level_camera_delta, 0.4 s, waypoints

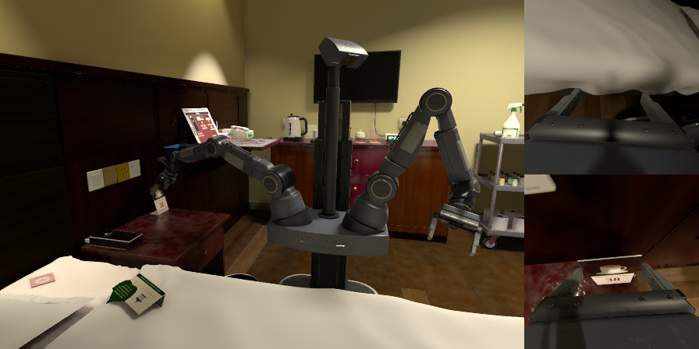R -560 445 1694, -56 81 17, 29 0 96, 108. L 586 426 941, -48 63 -60, -87 -25 43, 110. Base. Camera 559, 0 21 98, 100 1 0

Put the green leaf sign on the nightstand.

R550440440500500501500 L500500499500500500500 B501500500
